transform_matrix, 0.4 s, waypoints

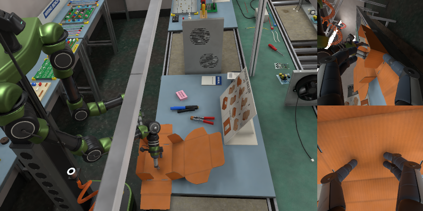R 517 28 20, 7 2 -100, -2 100 2, 60, tips 0 -39 145, 12 39 147, -12 38 147. L 398 196 84, 26 -93 -27, -10 25 -96, 60, tips 0 39 145, 12 -38 147, -12 -38 146. Base. Camera 751 -872 1342, -15 71 -69, 99 10 -11
right matrix: -0.998 -0.021 0.067 0.517 -0.019 1.000 0.018 0.028 -0.068 0.017 -0.998 0.020; gripper: 0.060; thumb: 0.000 -0.039 0.145; index: 0.012 0.039 0.147; middle: -0.012 0.038 0.147
left matrix: -0.960 -0.096 0.262 0.398 -0.278 0.253 -0.927 0.196 0.022 -0.963 -0.270 0.084; gripper: 0.060; thumb: 0.000 0.039 0.145; index: 0.012 -0.038 0.147; middle: -0.012 -0.038 0.146
base: 0.000 0.000 0.000

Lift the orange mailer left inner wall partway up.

right matrix: -0.998 -0.022 0.066 0.515 -0.020 0.999 0.026 0.028 -0.066 0.025 -0.998 0.009; gripper: 0.065; thumb: 0.000 -0.038 0.146; index: 0.012 0.049 0.148
left matrix: -0.934 -0.053 0.353 0.402 -0.357 0.124 -0.926 0.295 0.005 -0.991 -0.135 0.028; middle: -0.012 -0.038 0.147
